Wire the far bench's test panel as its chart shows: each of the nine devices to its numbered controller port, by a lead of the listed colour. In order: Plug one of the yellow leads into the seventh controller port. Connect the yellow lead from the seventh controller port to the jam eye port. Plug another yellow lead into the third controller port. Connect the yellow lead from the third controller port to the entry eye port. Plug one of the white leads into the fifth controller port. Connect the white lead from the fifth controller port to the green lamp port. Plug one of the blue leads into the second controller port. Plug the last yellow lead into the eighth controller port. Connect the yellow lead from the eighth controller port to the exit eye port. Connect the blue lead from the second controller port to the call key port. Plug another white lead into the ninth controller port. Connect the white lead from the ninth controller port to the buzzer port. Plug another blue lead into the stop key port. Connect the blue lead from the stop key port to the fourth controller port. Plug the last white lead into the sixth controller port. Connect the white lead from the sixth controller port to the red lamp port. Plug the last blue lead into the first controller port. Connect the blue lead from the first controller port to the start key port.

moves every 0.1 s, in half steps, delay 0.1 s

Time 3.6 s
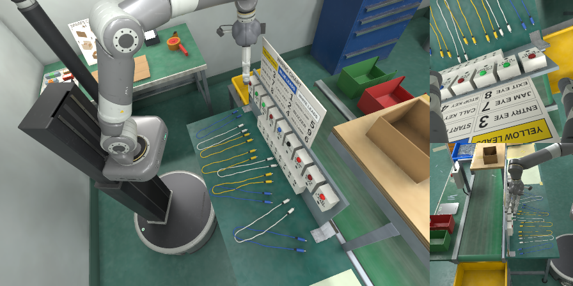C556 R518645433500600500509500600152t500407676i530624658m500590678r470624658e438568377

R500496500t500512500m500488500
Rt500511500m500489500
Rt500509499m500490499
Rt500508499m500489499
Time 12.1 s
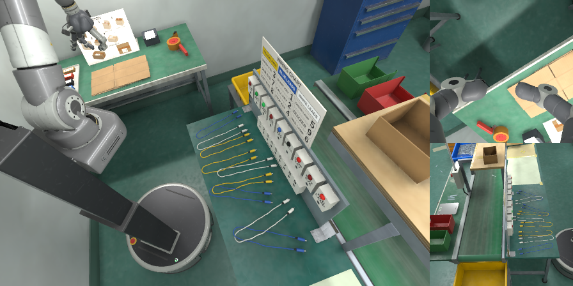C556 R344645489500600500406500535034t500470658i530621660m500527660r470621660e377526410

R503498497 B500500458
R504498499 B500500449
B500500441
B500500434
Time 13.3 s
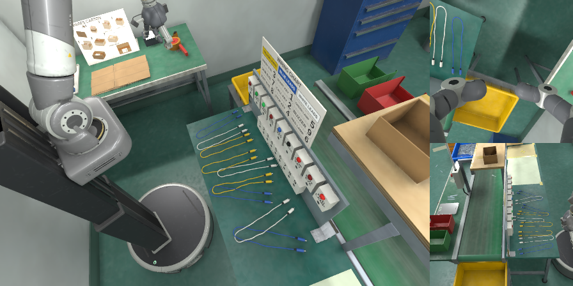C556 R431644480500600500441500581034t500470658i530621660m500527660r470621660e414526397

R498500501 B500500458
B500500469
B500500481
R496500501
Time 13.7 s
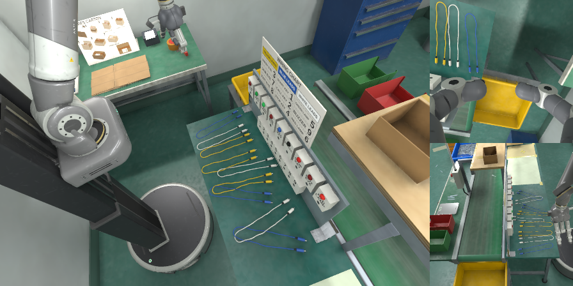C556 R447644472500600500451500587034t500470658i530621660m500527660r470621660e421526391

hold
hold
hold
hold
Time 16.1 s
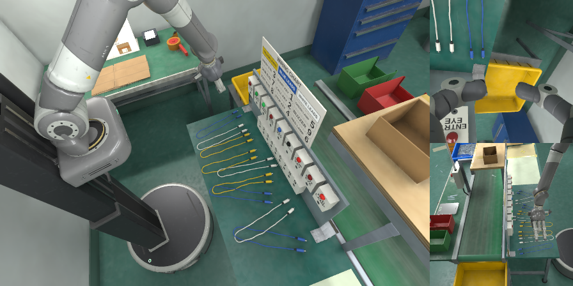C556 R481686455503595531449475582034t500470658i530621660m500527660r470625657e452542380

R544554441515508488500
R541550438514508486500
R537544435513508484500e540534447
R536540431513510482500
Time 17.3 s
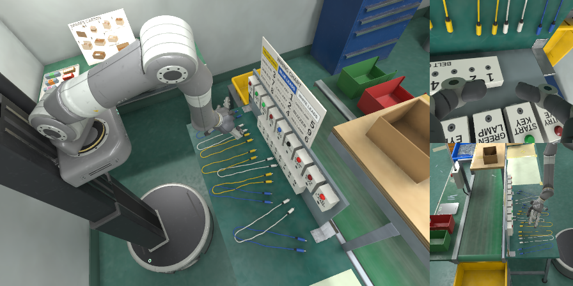C556 R504712409545577545458473587034t500470658i530621660m500527660r470625657e474565344

R503508439498510484500e507532446
R500508442496510484500e505530451
R499506447497510486500e503528456
R497504452498508488500e502526459
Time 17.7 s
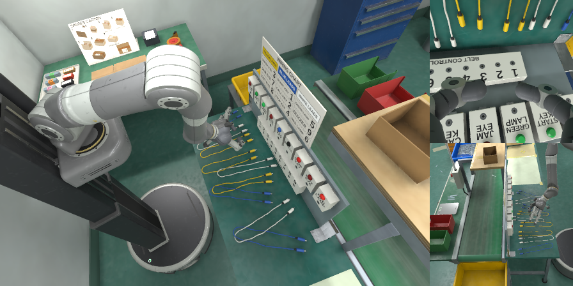C556 R504714395557572540462480590034t500470658i530621660m500527660r470625657e476572332

R494502457496508489500e501524463
R495502463496508489500e501524468
R496500467496506491500e498520473
R496500474495506493500e499514475
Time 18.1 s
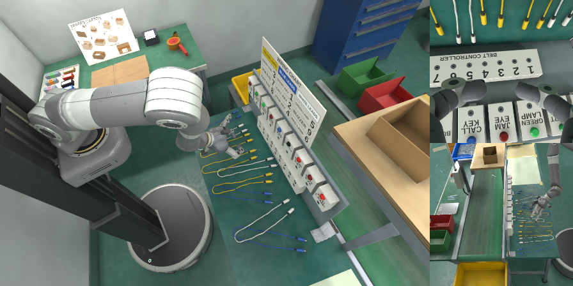C556 R504714386565568534466485593034t500470658i530621660m500527660r470625657e476577324

R497500480
R497500486499502496500
R498500490499502496500
R498500494
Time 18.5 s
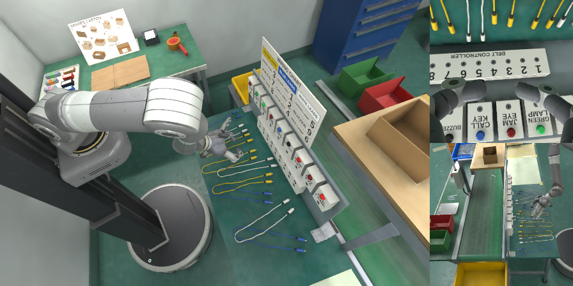C556 R503714382568567531468488594034t500470658i530621660m500527660r470625657e476580320

hold
hold
hold
R503516503
R508534505e510536503
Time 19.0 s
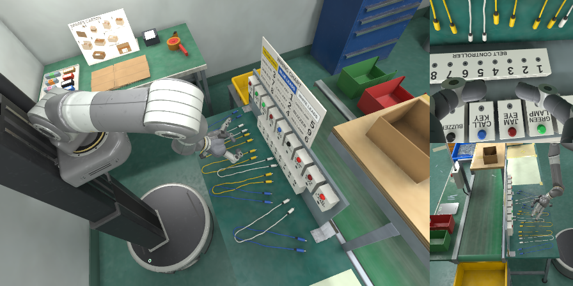C556 R503714381568566531468489594034t500470658i530621660m500527660r470625657e476580319

R515552507e512556504
R517566506e514564503
R518576508e514570510
R519582510e512578515
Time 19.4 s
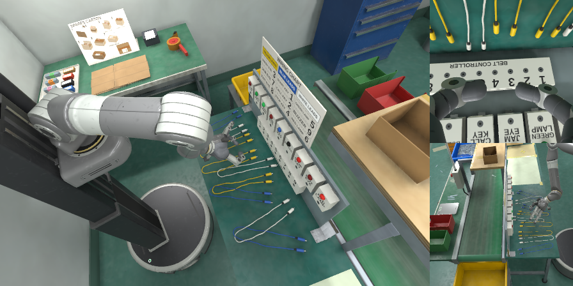C556 R506725383568566531468489594034t500470658i530621660m500527660r470625657e478591320

R519578510
R517570506
R513554506
R508538505
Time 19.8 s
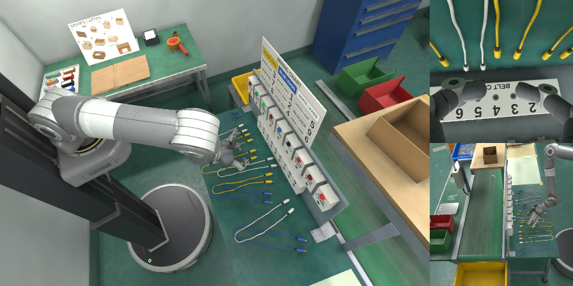C556 R510743385568566531468489594034t500470658i530621660m500527660r470625656e480608324

R505520502
hold
hold
hold
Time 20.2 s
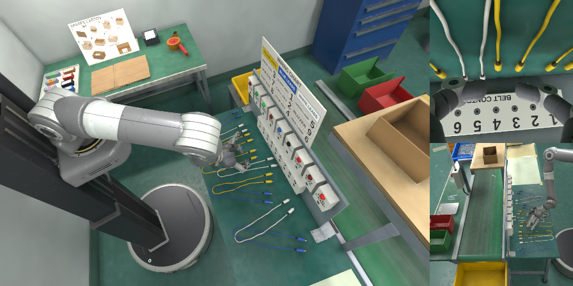C556 R512748385568566531468489594034t500470658i530621660m500527660r470625656e481612326

R520522507t500504500i500503497m500496500e500518506
R540544515t500505500m500495500e501536519
R538548516m500495500e500538523
R527538509t500504500m500495500e499532520
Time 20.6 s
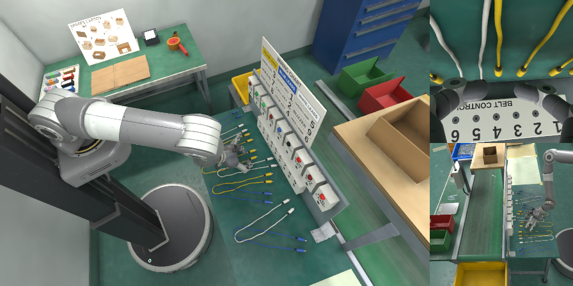C556 R516753387568566531468489594029t500472658i530621660m500525660r470625656e481616328

R512524504t500503500m500495500e498520507
R504514500t500503500m500495500e499510503
Rt500503500m500495500
R500508504t500503500m500495500
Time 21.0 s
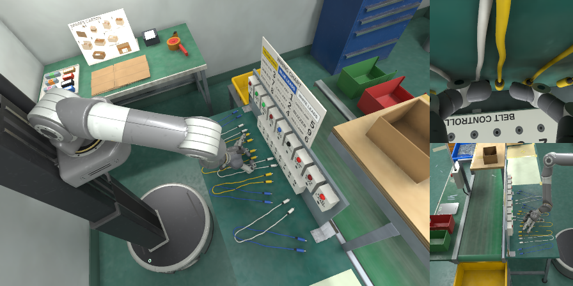C556 R520758388568566531468488594020t500476657i530622659m500519660r470625656e480621330

Rt500503501i500502498m500495500
R499508503t500498500m500495500
Rm500495500
Rm500495500
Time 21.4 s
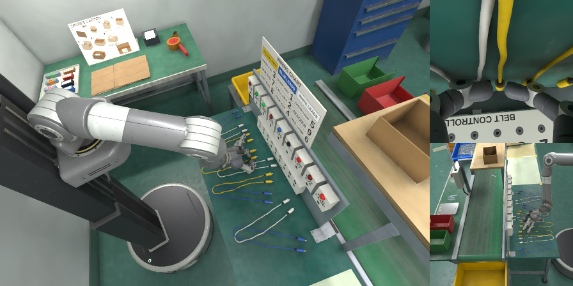C556 R520758388568566531468488594012t500478657i530623659m500514660r470625656e480621330

Rt500498501m500495500
R498508501497500499500m500495500
Rm500495500
R498506501m500495500
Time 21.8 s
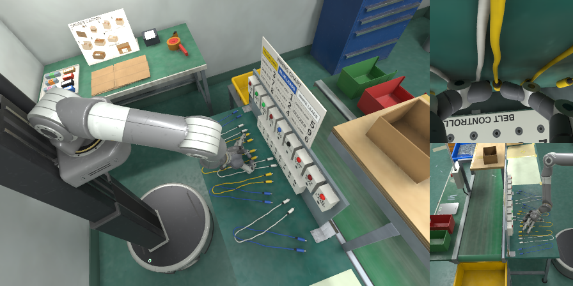C556 R520758388568566532468488594008t500476657i530623659m500508660r470625656e480621331

R497498499t500504500m500497498r500499501
R496490500t500510497i500499501m500488492r500494505
R488480496t500518493i500496503m500479484r500493506
R478470491t500519490i500493506m500475481r500493506
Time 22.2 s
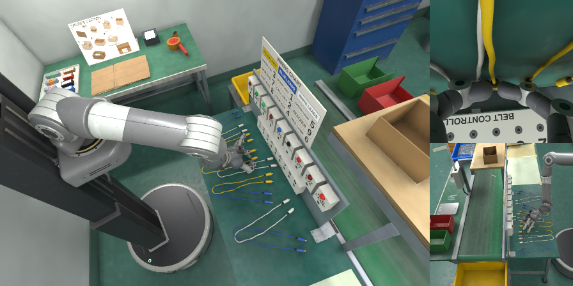C556 R519757388568567531468488594005t500477658i530621660m500506660r470624658e481619331

R465464487t500515493i500490507m500480486r500492506
R460464485t500512493i500492506m500485490r500492506e497476475
R473478491t500513492m500483488r500492506e497488480
Rt500515491i500493504m500480486r500492505
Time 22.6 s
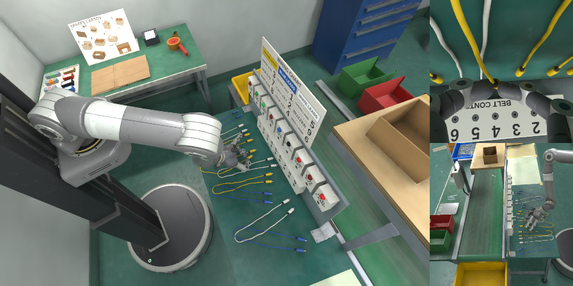C556 R512750386568567531468489594004t500478659i530611668m500505660r470614665e481614327

R501500502i500497502m500481487r500492505
Rt500511493i500498501m500486491r500492505
Rt500511494i500497502m500487492r500492505
R500498496i500498501r500492504
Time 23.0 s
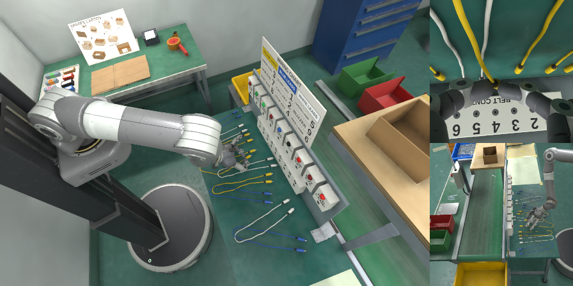C556 R512749386568567531468489594004t500478659i530606671m500505660r470605671e480613326

R513492478i500498501r500496502
R528486455499498498500
R539480434497496499500i500498501r500497501e494460466
R548476422497496499500
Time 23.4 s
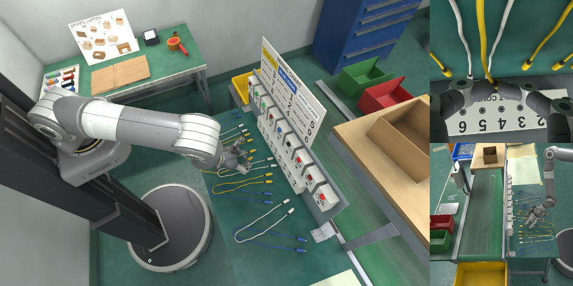C556 R515747381568566531467489594004t500478660i530604673m500505660r470598675e480610324

R553474420497496499500
R559476424497496497500
R563488442497496499500i500498501r500499500e492478479
R567496462e496492491
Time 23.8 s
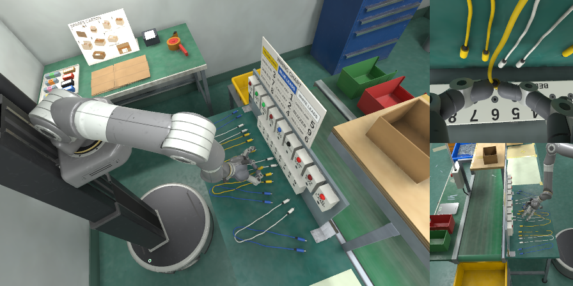C556 R526742363568566532464492593004t500478660i530602673m500505660r470595676e478601316

R559500480t500512493m500486491e501500504
R544504496t500511493i500498501e504506509
R524504502t500513493m500484490e502506506
Rt500511494m500487492e501502504
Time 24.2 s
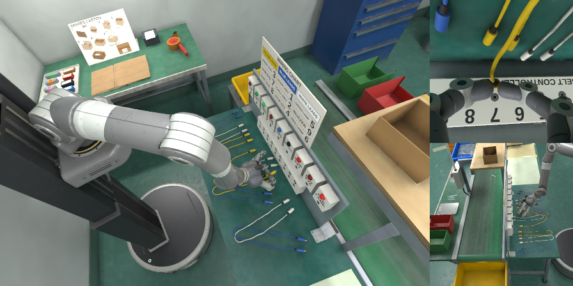C556 R539742358568566532463492593004t500478660i530601674m500505660r470594676e478601316

R500498500499500498500i500499500
Ri500499500
Ri500499500
R503498501i500497501
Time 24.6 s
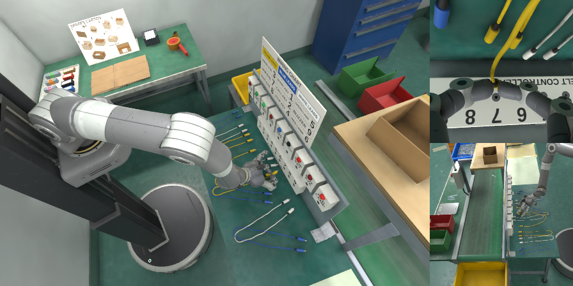C556 R540742358568566532463493593004t500478660i530599675m500506660r470594676e478601316

R511488502501502497500
R523478504502502495500
R524482506
R520490507499500498500
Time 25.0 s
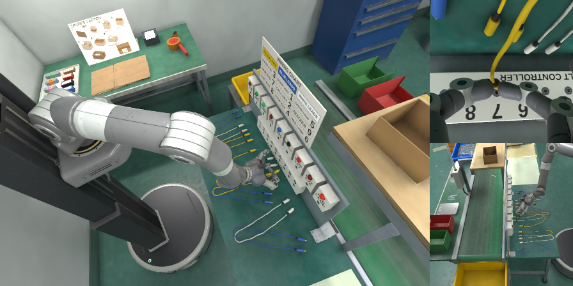C556 R543740359570564532464493593004t500478660i530596676m500506660r470594676e478600316

R515496507
R511500502
R509500501
R508500503501500497500t500512493i500499501m500486491
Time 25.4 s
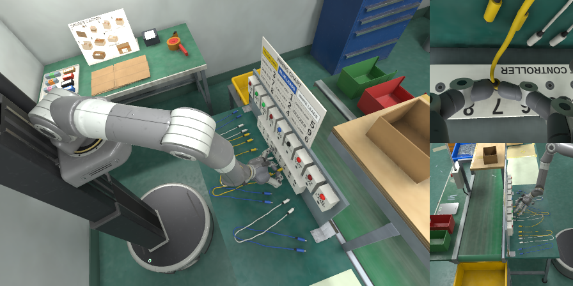C556 R546739360570564532464493593004t500478660i530596676m500506660r470594676e479600318

R504500505506500487500e493528477
R503500503510502475500t500513492m500483489
R501502504512502470500t500515491i500499500m500480487
R503500503511504468500t500517489m500478484
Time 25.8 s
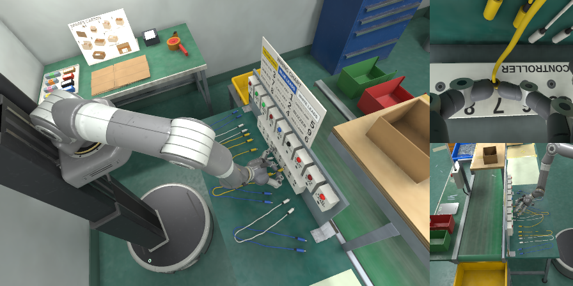C556 R547739360576556533464493593004t500478660i530595677m500506660r470594676e477606314

R503502503511504468500t500519488m500476482
R503502503511504468500t500520487m500474480
R502502506511504468500t500522487m500472479
R504500505512502470500e467582480
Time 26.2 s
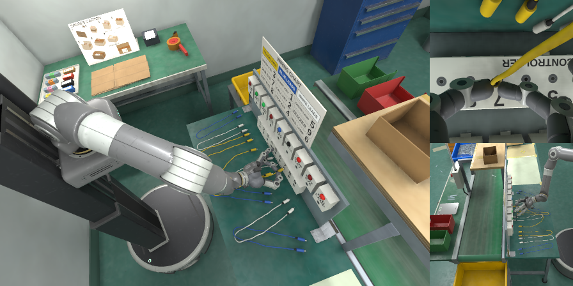C556 R547739360586537535465493594004t500478660i530594676m500506660r470594676e473622306

R508500505507500480500
R511498507
R516498509
R521498509
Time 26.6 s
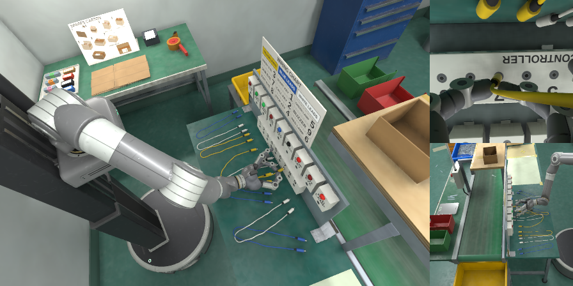C556 R547739360592520535466493594004t500478660i530594676m500506660r470594676e468633303

R523496510
R526496512
hold
hold
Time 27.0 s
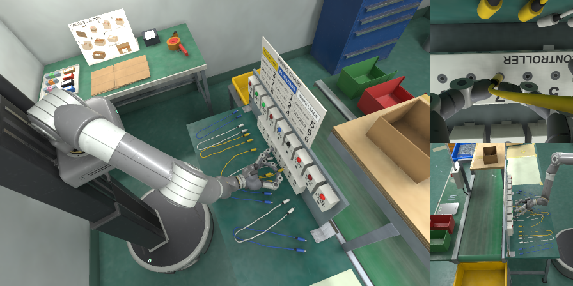C556 R547739360592520534466493594004t500478659i530594676m500506659r470594676e468634304

R519496512
R514496510
R510496509
R507496508
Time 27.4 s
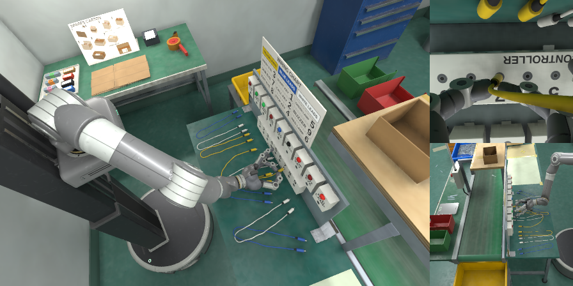C556 R547739360592520534467493594004t500478660i530594676m500505659r470594676e468634304

hold
R510498505
hold
hold
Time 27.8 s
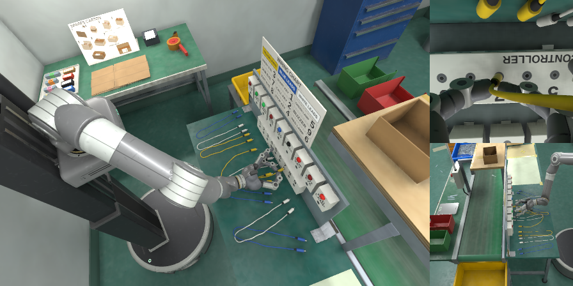C556 R547739360592519535466493594004t500478660i530594676m500505660r470594676e468633304

R503496507
R497496508
R497498508
Rt500522486m500471478
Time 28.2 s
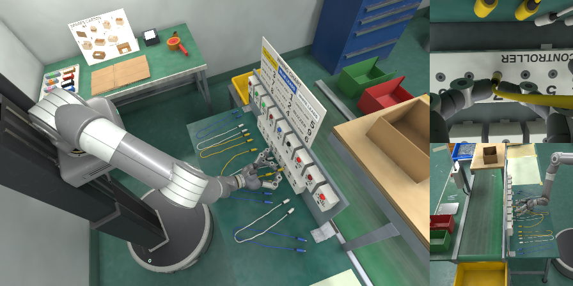C556 R546738361592519535466493594004t500479660i530594676m500506661r470594676e468633303

R507500506
R511500507
R515498507
R518498508
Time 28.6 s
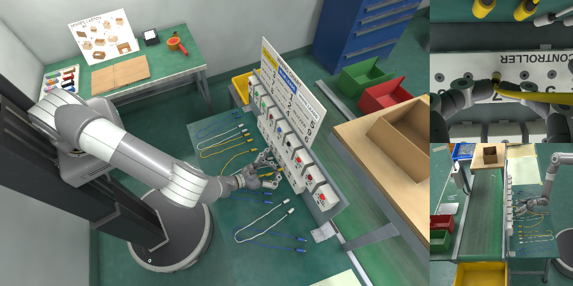C556 R547739361592519535466493594004t500479660i530594676m500506661r470594676e468634304

R522498509
R523498510
R519498510
R516498509
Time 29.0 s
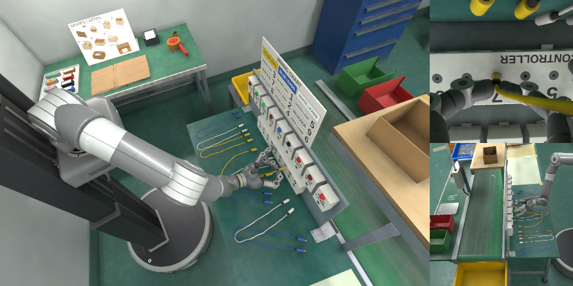C556 R548738362592519535466493594004t500479659i530594676m500507662r470594676e469634305

R511498507
R506500504
R503500503
R500500504
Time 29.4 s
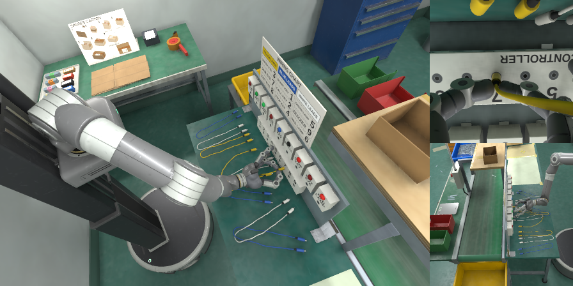C556 R548738362592519535466493594004t500479659i530594676m500506662r470594676e469633305

R501500502m500469476
R501500502
R501500502500500500500
hold
Rt500517490m500476482
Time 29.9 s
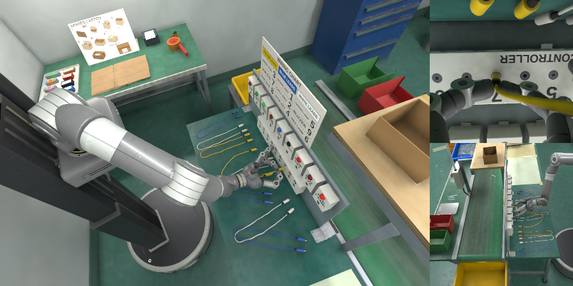C556 R548738362592519535466493594004t500479659i530594676m500506662r470594676e469634305

R503500503t500506497m500491495
R505500502t500499500m500501500
R505498502t500498500m500502500
R503494501499500503500t500496500m500504500
R496490500495500515500t500495500m500505500
R486486497490500530500t500489500i500515492m500516499r500514493
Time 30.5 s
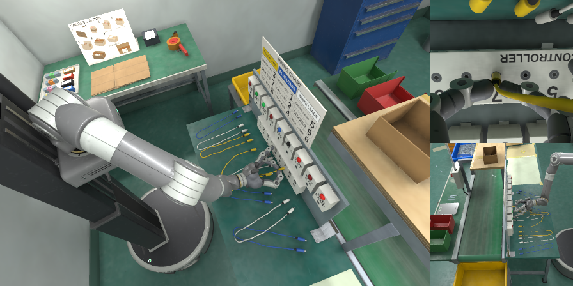C556 R548738362592519535466493594006t500478659i530594676m500507662r470594676e469632305

R479482495487498535500t500488500i500517491m500519499r500517491
R476478492486498535500t500493500i500517490m500516499r500521488e521390516
R470476490486500537500t500499499i500516489m500508499r500518488
R465476487488500537500t500503499i500514490r500514490
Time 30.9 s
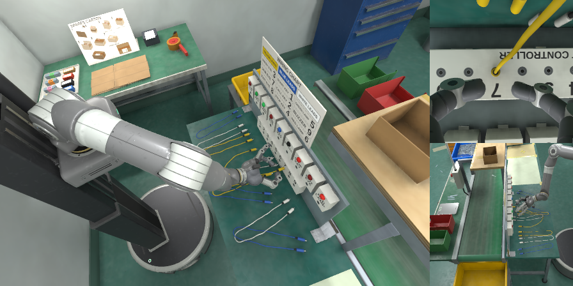C556 R544734361584543532467494594034t500467659i530610668m500525661r470610668e474612307

R458484484493500526500i500511492r500508493
R448490481498500518500
R433492481501500515500i500502498r500503497
R424492492501498515500r500505496e486470480
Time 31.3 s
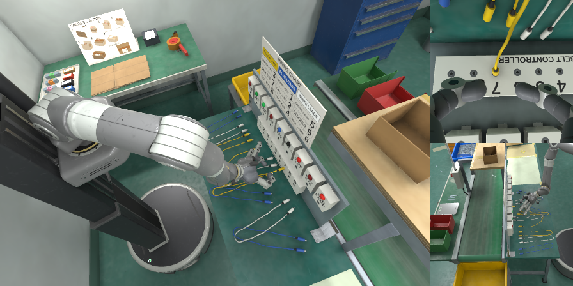C556 R534731357574561530468492594034t500470658i530623658m500527660r470621660e475594309

R430496529502496510500
R443500564502496506500
R460504586500496504500r500501499
R466506592499496503500e523514549
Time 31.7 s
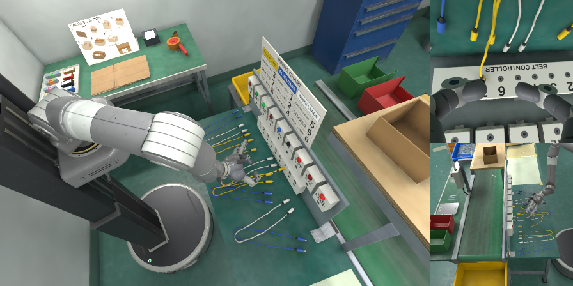C556 R519730363568566532467489594034t500470658i530624657m500527660r470625657e474591309

R468504591500496500500
R470508590
R476520590500496500500
R484534583e516546554
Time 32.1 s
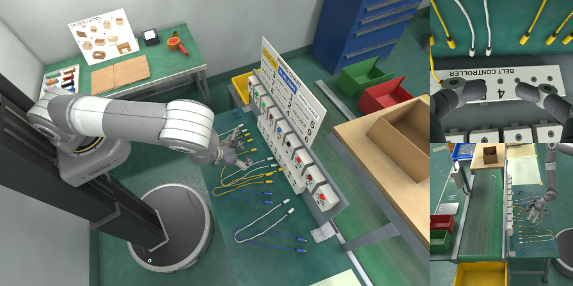C556 R512731383567566534465489593034t500470658i530625657m500527660r470625657e479595321

R499550558500498500500e511562534
R509562531
R515556516
R512542508
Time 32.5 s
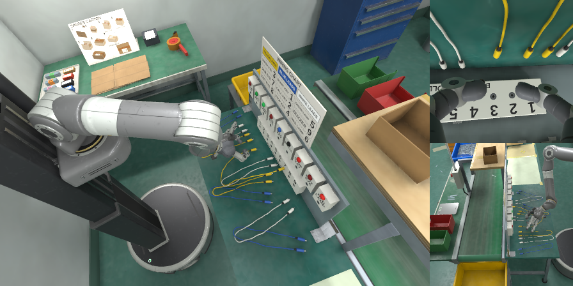C556 R511742396566567534463489592034t500470658i530625657m500527660r470625657e482608331

R505522502
hold
hold
hold
